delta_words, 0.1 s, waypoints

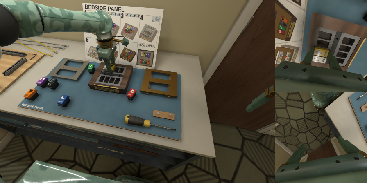R 383 308 144, -1 100 0, -82 -1 58, 110. L -135 407 481, 0 100 0, -19 0 -98, 44. Base. Head 12 52. Camera 472, 0 79 62, 100 0 0

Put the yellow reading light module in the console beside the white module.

R right 0 L down 1 tipaway 0 open 10 B500500500 E498500
